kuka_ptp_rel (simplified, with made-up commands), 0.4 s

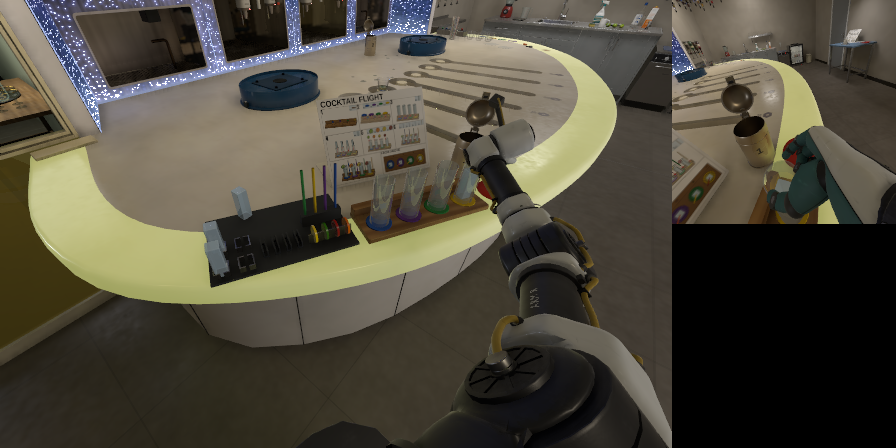R joints 30 64 53 23 -50 94, 436 -847 187, 68 -16 -71, -23 -97 -1, 30, tips 15 15 124, 15 78 126, 6 43 70, -10 41 61, -22 39 55. Torso joints 405. Base. Head -35 41. Camera 64 -56 595, 60 -43 -67, -58 -81 0

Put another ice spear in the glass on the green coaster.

PTP_REL {A1 0.62, A2 0.68, A3 0.82, A4 0.48, A5 -1.34, A6 -0.44}
GRIP(30.4)
SET_index({index_x 0.0, index_y -1.1, index_z 0.0})
SET_middle({middle_x 0.0, middle_y -0.5, middle_z 1.8})
SET_ring({ring_x 0.0, ring_y 0.8, ring_z 4.1})
SET_little({little_x -0.1, little_y 0.0, little_z 2.2})
